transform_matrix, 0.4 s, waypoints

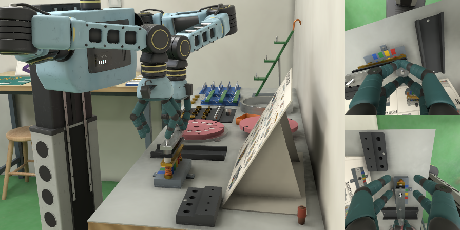R 405 -180 991, 0 0 -100, -94 -35 0, 45, tips 19 -31 131, 19 30 131, -19 30 131, -19 -30 131. L 346 2 949, 0 0 -100, -8 100 0, 0, tips 19 2 129, 19 -6 130, -19 -2 129, -19 6 130. Base. Camera 1009 -1029 1302, -53 81 -25, 84 54 -4
right matrix: 0.347 -0.938 0.003 0.405 -0.938 -0.347 0.000 -0.180 0.001 -0.003 -1.000 0.991; gripper: 0.045; thumb: 0.019 -0.031 0.131; index: 0.019 0.030 0.131; middle: -0.019 0.030 0.131; ring: -0.019 -0.030 0.131
left matrix: -0.997 -0.082 -0.004 0.346 -0.082 0.997 0.001 0.002 0.003 0.001 -1.000 0.949; gripper: 0.000; thumb: 0.019 0.002 0.129; index: 0.019 -0.006 0.130; middle: -0.019 -0.002 0.129; ring: -0.019 0.006 0.130
base: 0.000 0.000 0.000

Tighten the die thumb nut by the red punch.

right matrix: 0.347 -0.938 0.003 0.404 -0.938 -0.347 -0.002 -0.180 0.003 -0.002 -1.000 0.991; index: 0.019 0.031 0.131; middle: -0.019 0.031 0.131
left matrix: -0.934 -0.356 0.003 0.345 -0.356 0.934 -0.002 0.002 -0.003 -0.003 -1.000 0.950; gripper: 0.001; thumb: 0.018 0.012 0.131; index: 0.019 -0.011 0.130; middle: -0.019 -0.012 0.131; ring: -0.019 0.012 0.130
